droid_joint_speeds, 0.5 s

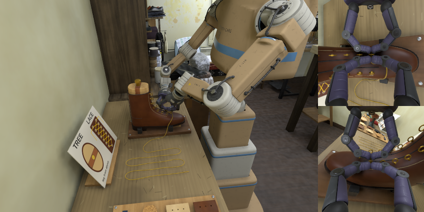R joints 31 21 -56 54 -45 32 73, 370 -24 107, 10 96 -26, 93 1 38, 0, tips 0 -8 130, 0 6 131. L joints 43 17 -78 95 -39 -47 121, 369 -15 110, 36 -45 -82, -92 -3 -39, 0, tips 0 8 130, 0 -6 131. Torso joints 667. Base. Camera 447 828 642, -4 -86 -51, -100 8 -5

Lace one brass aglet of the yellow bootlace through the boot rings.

[0.00, 0.00, 0.00, 0.00, 0.00, 0.00, 0.00, 1.00, 0.000, 0.004, -0.004, 0.000, -0.007, -0.006, 0.00, 0.00, 0.00, 0.00, 0.00, 0.00, 0.00, 0.94, 0.000, 0.034, 0.015, 0.000, -0.045, 0.022, 0.000, 0.000, 0.000, 0.000]
